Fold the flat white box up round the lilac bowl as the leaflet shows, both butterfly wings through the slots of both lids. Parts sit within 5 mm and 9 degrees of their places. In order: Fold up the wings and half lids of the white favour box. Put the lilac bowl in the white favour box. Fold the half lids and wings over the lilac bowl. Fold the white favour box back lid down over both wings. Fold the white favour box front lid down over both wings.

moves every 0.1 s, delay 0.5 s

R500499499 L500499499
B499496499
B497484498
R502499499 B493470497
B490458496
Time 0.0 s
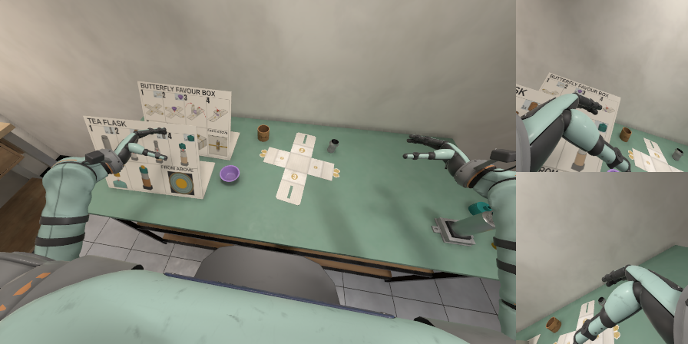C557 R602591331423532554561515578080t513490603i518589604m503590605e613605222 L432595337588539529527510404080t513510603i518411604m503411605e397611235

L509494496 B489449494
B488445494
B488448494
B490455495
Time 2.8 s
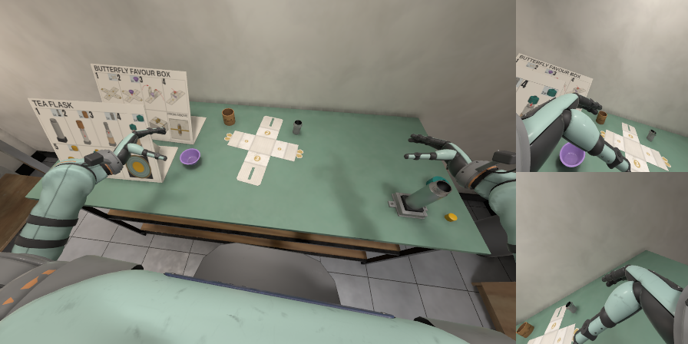C559 R601593327423533554561515578080t513490603i518589604m503590605e620596214 L431597334587539529527510404080t513510603i518411604m503411605e386600229

R499518499e505511499 L500519499e495510499
R499517500e505511499 L500517499e495510500
R500516499e505510499 L500516499e495510500
R500516499e506510499 L500516499e495510500
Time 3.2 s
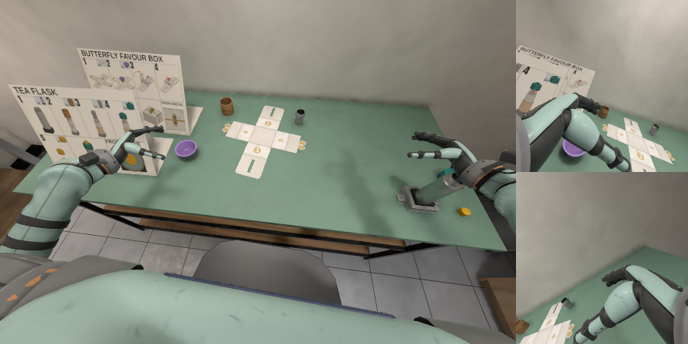C560 R601592324423533554561516578080t513490603i518589604m503590605e622591210 L431596331587539529527509404080t513510603i518411604m503411605e383595225

R499518499e506510499 L499518499e495510500
R500517499e506508499 L500518499e495509500
R500513499e506506499 L500513499501500500500e495507501
R499506499e506501499 L500506499e495502501
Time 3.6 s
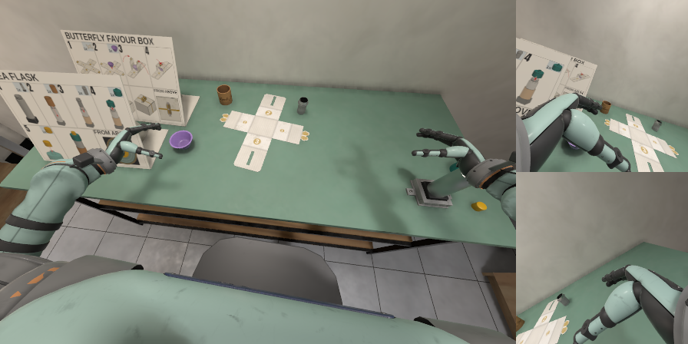C562 R600591319423533554561516578080t513490603i518589604m503590605e624585204 L430595325587539529527509404080t513510603i518411604m503411605e380590220

R499500498e505495499 Le496498500
R500498498501500500500e502495499
R500499498e500499500 L499499498
hold
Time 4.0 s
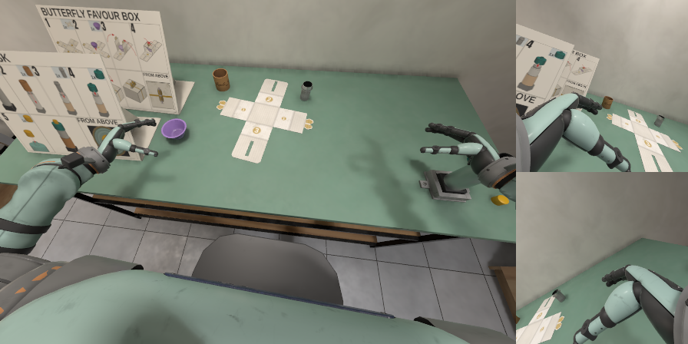C565 R599587313423533554561516578080t513490603i518589604m503590605e626578198 L429592320587539529528509404080t513510603i518411604m503411605e376582214

hold
hold
Li499500500m500507500
Li497500500m500525495
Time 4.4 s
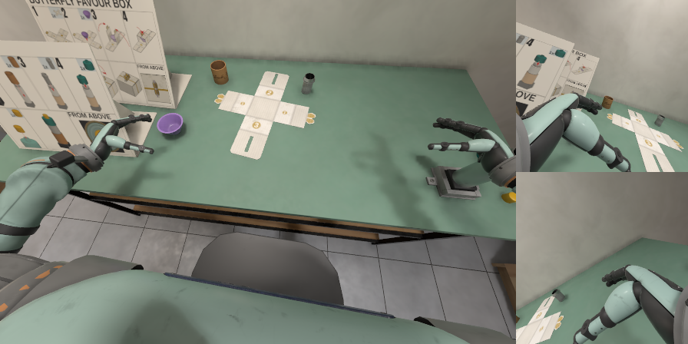C565 R599585312423532554561515578080t513490603i518589604m503590605e627574197 L429589318587539529528510404080t513510603i518411604m503411605e375579213

Li496500500m501545478
Li496500500m502545461
Lm501528463
Lm500510478
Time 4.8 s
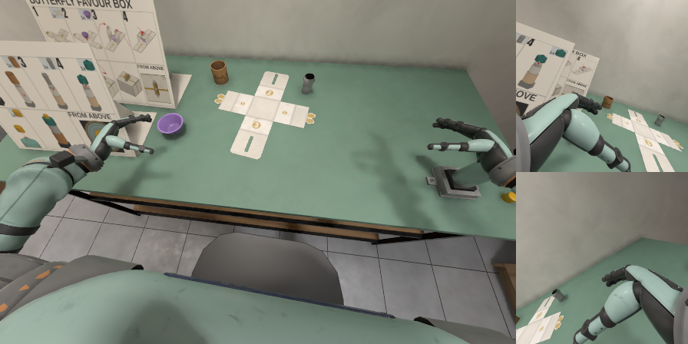C565 R599585312423532554561515578080t513490603i518589604m503590605e627574197 L429590318587539529528510404080t513510603i518411604m503412605e375579213

Lm501502494
Lm500501497
hold
Ri499500500m500493500
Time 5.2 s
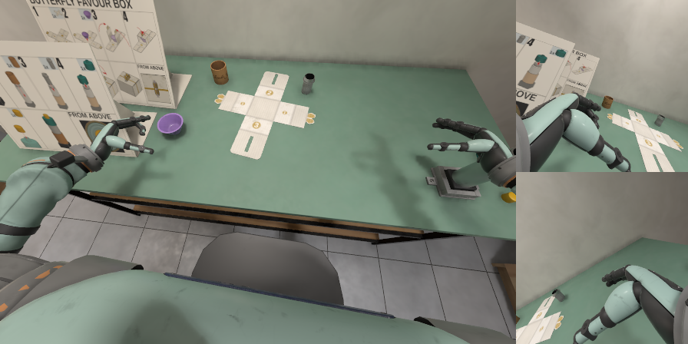C565 R599585312423532554561515578080t513490603i518589604m503590605e627574197 L429590318587539529528510404061t513510603i514412604m505461572e375579213

Ri497500500m500474495 Lm500500499
Ri496500500m501455478
Ri496500500m502455461
Rm501472463
Rm500490480
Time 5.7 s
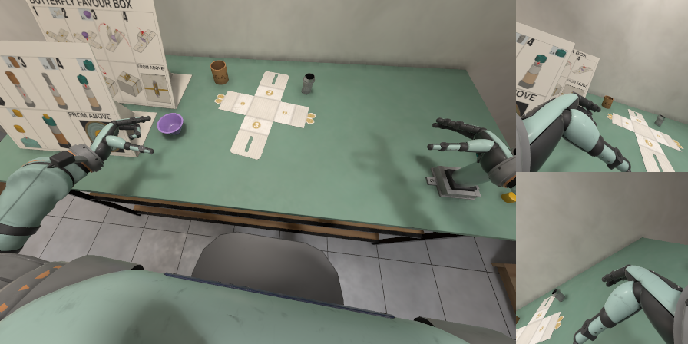C565 R599585312423532554561515578080t513490603i518589604m503590605e627574197 L429590318587539529528509404060t513511603i513412604m505464564e375579213

Rm501498492
Rm500500496
R498500501499499499500t500503501i500497501 L500500502501501501500t500497501i500503501
R492503509497496494500t500508501i500492498m500500498 L499505512503504506500t500492501i500508498
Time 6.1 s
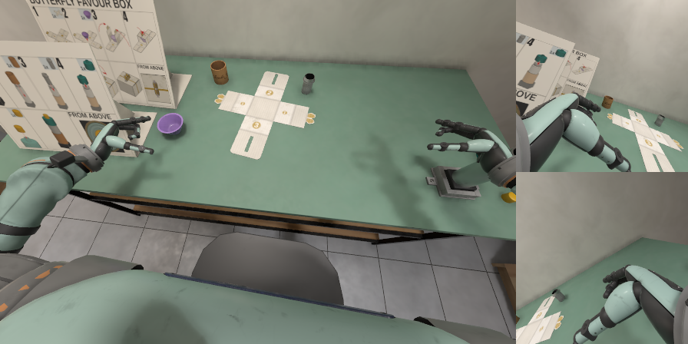C565 R599585312423532554561515578062t513490603i514588604m504541578e627574197 L429590318587539529528509404060t513511603i513412604m505464563e375579213

R483507519495494488500t500511497i500488493 L500510525503507512500t500489497i500512493
R470511531494493484500t500511493i500489490e508502547 L510512540502509517500t500489493i500511490
R460513540494492482500t500508492i500496494e503511562 L521513551502510520500t500492492i500504494
R455514542494492482500t500503494i500499496e496515570 L526512554501509521500i500501496e498492576
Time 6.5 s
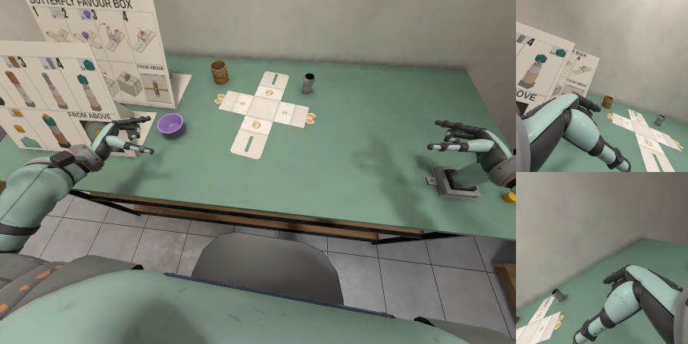C565 R599586312422532554561515578060t513489603i513588604m505537563e627574198 L429590319587539529527510404060t513511603i513412604m505464563e375580214

R454514541494492482500t500503499i500497499e488517572 L528511553499507521500t500497499i500503499e510498574
R453514539494492482500t500508500i500491498m500500498e479516571 L530510552499506521500t500492500i500509498m500500498e519502573
R451516538494492482500t500501498i500500499m500500501 L532510551499507520500t500499498i500500499m500500499e529504571
R451518538494493483500m500500501 L533512551498507520500m501500500e537504569
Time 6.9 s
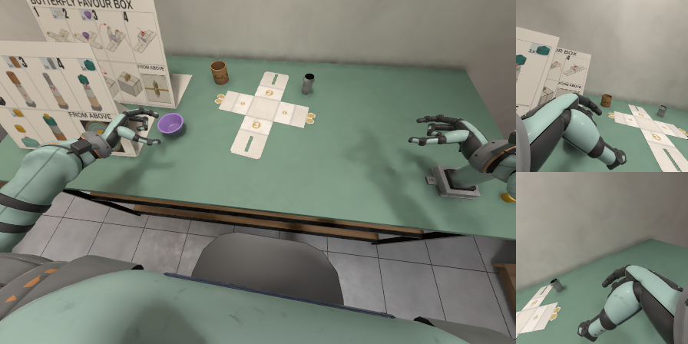C565 R591590320425548545556511582042t513501602i513575599m505537562e630574210 L431594329582552522516517403042t513499602i513425599m505464563e372580229

R451521538494492482500i500505500m500500501 L534515551497507520500i500495500m500500501e545503566
R452525535494492481500 L534520550496508521500
R456527530494492481500 L532522545496509521500
R467527520495492484500 L524522532497509517500
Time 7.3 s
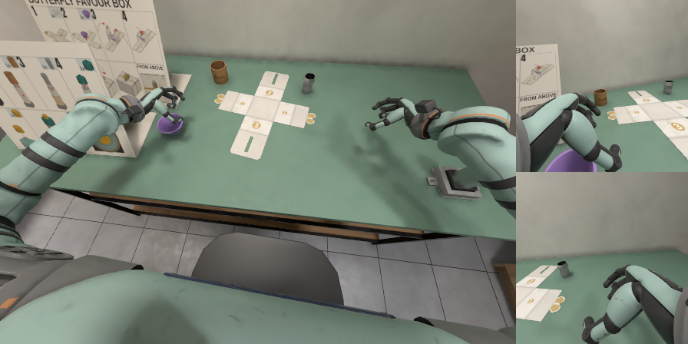C566 R568599340438573530547504588032t513508597i513569595m505537561e621582247 L444602355562578511495518402032t513492597i513431595m505463562e379579268

R479522509496494488500 L514519518497507512500
R489511502498497494500 L507510507499504507500
R497503499500499498500
hold
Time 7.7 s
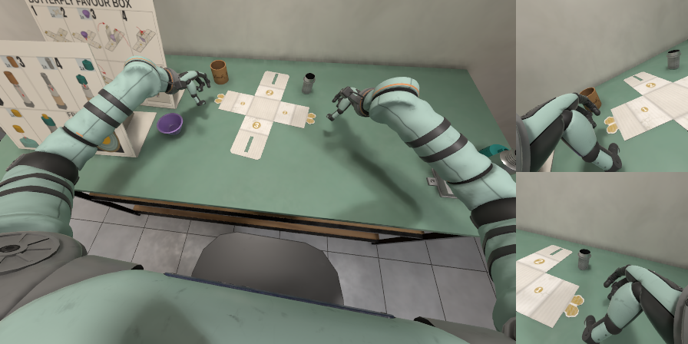C566 R548610356458590516537501593036t513506595i513573595m505537562e603584272 L457611377537593499479508403036t513494595i513427595m505464562e400578294

hold
hold
R500498499
hold
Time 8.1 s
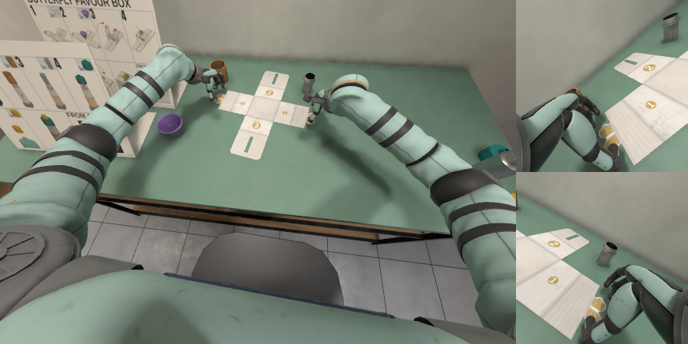C566 R541618360471595508530501595037t513505595i513573595m505537562e596584277 L462619385522597493469500405036t513494595i513427595m505463562e409578300

R501497498 L501497498
hold
hold
R500500499 L500499499
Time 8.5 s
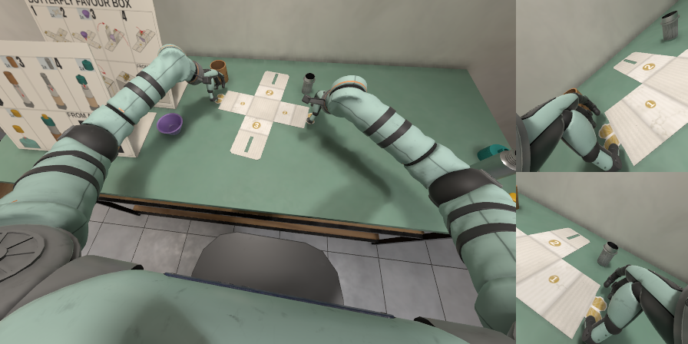C566 R541618360472595509530500595037t513505595i513573595m505537562e596584277 L462619385522597493469500405036t513494595i513427595m505463562e409578300

R500505499 L501504499
R500510499 L501510498
R500511499 L501510498500499501500
R500509499 L500508498
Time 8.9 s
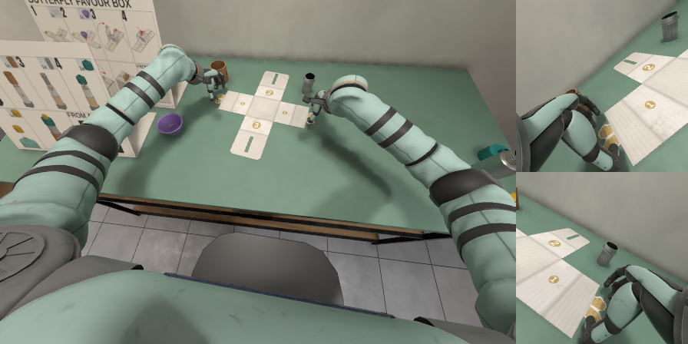C566 R541618360471595509530500595037t513505595i513573595m505537562e596584277 L462618385522597494469500405036t513494595i513427595m505463562e409578301

R500506499 L500506499
R500504499 L501504499
R500503499 L501503499
R500504499 L500504498
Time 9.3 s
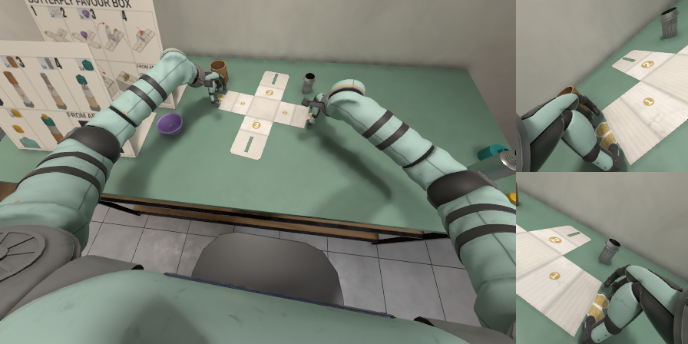C566 R541621360471595509530500595037t513505595i513573595m505537562e595585276 L462622384522597493470500405036t513494595i513427595m505463562e410579300

L500504499
hold
Ri499500501
Rt498499501 Lt500501501
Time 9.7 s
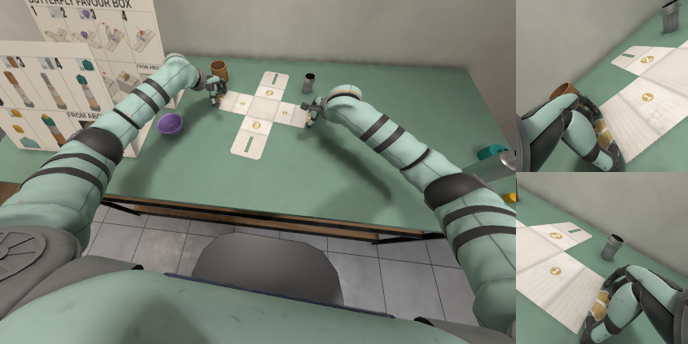C566 R541624360471595509530500595037t513506594i513573595m505537562e595587276 L462624385521598494470500405036t513494594i513427595m505463562e411580301

Rt499502498i499497497 Lt500499499i500503497
Rt500508496i500491496 Lt500492496i500508496
Rt500512497i501488497 Lt501488497i501512497
Rt500512498i501489499 Lt501488498i501511499
Rt500509500i501492500 Lt501491500i501508500
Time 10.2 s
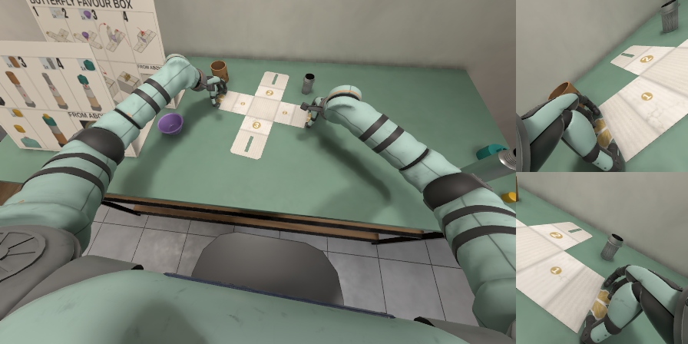C565 R541624361471595509530500595036t514506594i513573595m505537562e594587277 L462625385521598493470500405036t513494594i513427595m505463562e411580301

Rt499502499i500498499 L500500498500500500500t499497499i500503499
Rt500505498i501495497m500500497 Lt499494498i500506497m500500497
Rt500507498i501492497 Lt500492497i501508496
hold
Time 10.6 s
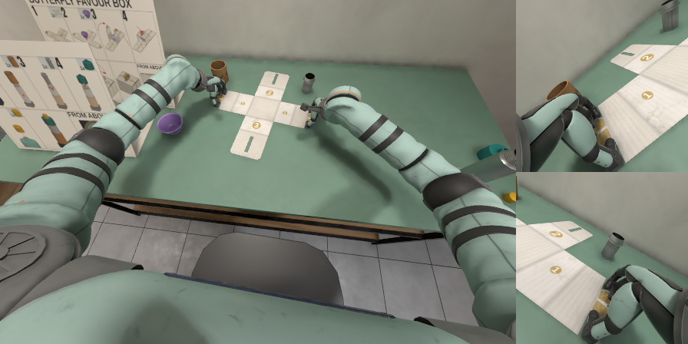C566 R541625360471595509530500595024t514514591i513564592m505537562e594587276 L462625385521598493470500405025t514487591i514436592m505463562e411580300

Rt500508499m500500497 L499499499i501508498m500500497
hold
hold
Rm500500497 Lt500492498m500500497
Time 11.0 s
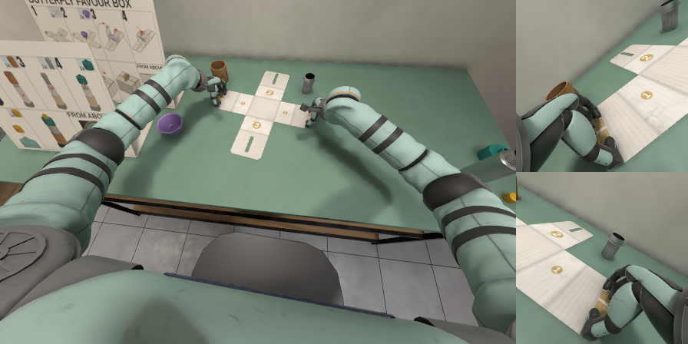C566 R541625360471595509530500595024t514514591i514564591m505537560e594587276 L463625385521598493470500405024t514486591i513436591m505463560e411581300

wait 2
Rt499508498m500500498 Lm500500498
R500497499 L499497499
R500491499499500497500 L500491499501500503500
R499484499498500493500m500501498 L501484499503500507500m500499499
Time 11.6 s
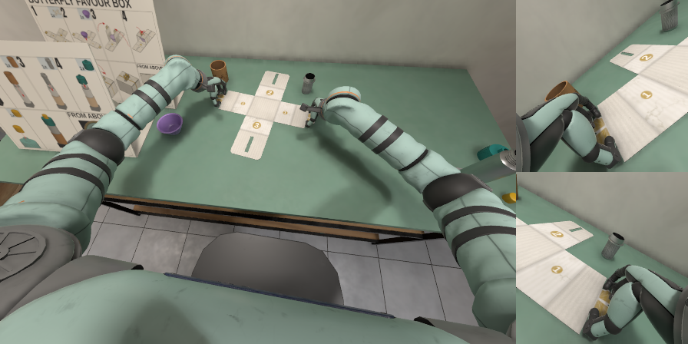C566 R541625360471595509530500595024t514514591i514565592m505537556e594587276 L462625385521598493470500405024t514486591i514435591m505463556e411581300

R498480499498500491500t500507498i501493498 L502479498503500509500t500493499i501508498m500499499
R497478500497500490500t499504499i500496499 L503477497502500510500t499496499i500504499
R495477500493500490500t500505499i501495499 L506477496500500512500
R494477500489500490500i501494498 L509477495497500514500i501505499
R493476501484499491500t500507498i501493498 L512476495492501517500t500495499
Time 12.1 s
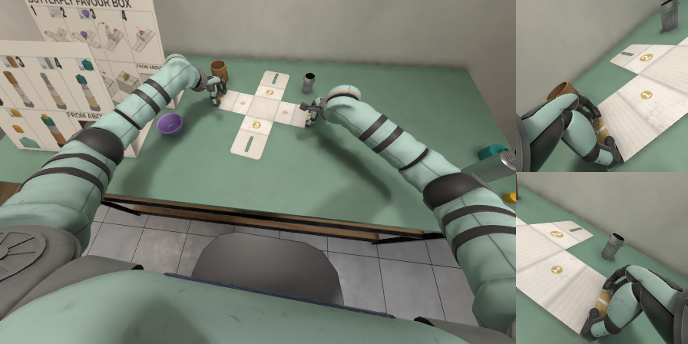C566 R541623360475596507530500595024t514514591i514564592m505537554e593585277 L462623384518598494470500405024t514486591i514435592m505463554e410579300

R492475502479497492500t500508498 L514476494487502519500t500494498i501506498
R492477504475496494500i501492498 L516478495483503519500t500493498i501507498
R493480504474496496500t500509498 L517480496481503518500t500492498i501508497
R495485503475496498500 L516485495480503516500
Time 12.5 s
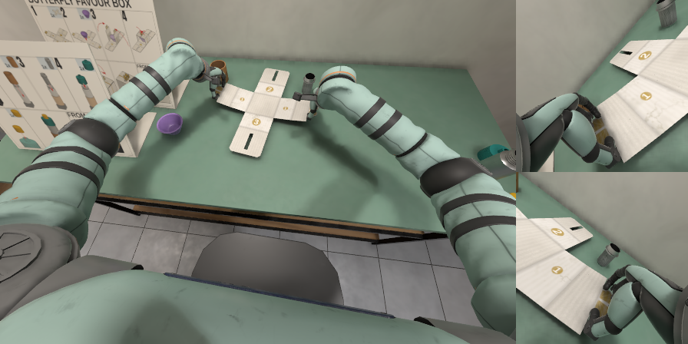C566 R540614360490599500530504595024t514514591i514564592m505538552e588579285 L463614384501600496470496405024t514486591i513436591m505462553e413573305

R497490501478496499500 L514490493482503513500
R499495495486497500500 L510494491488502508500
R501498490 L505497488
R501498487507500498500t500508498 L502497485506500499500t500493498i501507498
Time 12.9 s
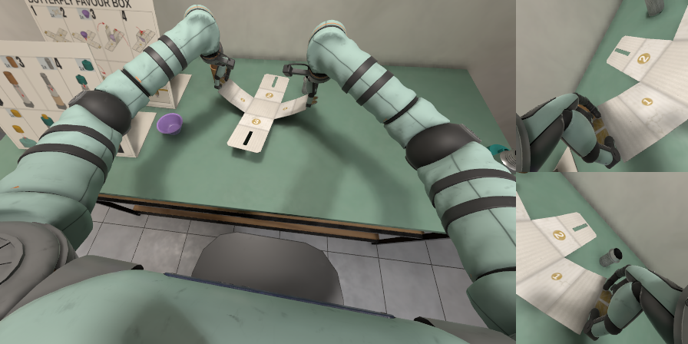C566 R537605361501594466528532591024t514514591i513564591m505538552e572565295 L468605382473593476472469409024t514486591i513436591m505462553e431561314

R500497483516500496500t500509498 L500497482515500496500t501495499i501505499
R500498479522499494500 L498499478521500493500t500494499i501506499
R500501478526499492500 L498501476525499492500t500493498i501507498
R499503477527500492500i501491497 L498503475527499492500t500492498i501508498
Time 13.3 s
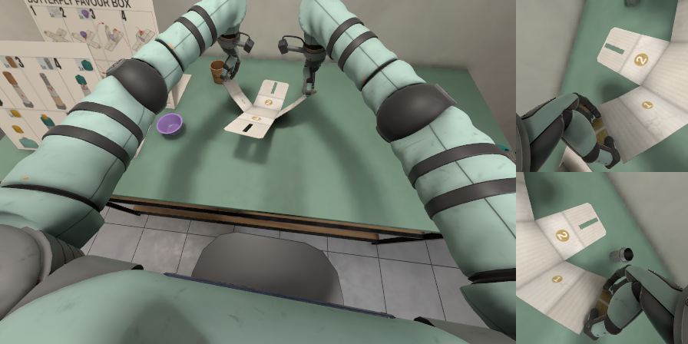C566 R536601360505582443524555580024t514515591i513564591m505538552e558556298 L472601379459581458476446419024t513486591i513436591m505462553e446555315

R499504477527500493500 L499504476527499491500t500491498
R498500477527499493500 L499500476526500491500
R498496477526499492500 L499496476526500492500
R499495478526500492500 L499495477526500493500
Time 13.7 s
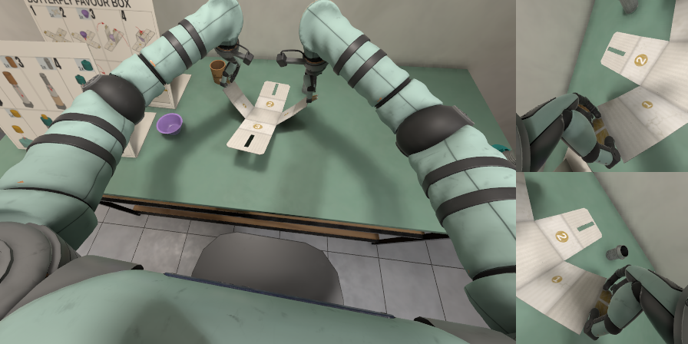C566 R536602354512593466527530592023t514515591i513564592m505538552e578568293 L472602372464591480474470408024t514486591i514436591m505462553e422564311

R500496480525500493500e507512490 L500496479525500493500
R500498482522500494500e505510492 L500498481522499494500
R500500485518500495500 L500500484518499495500
R501501488512500496500 L501501487512500497500
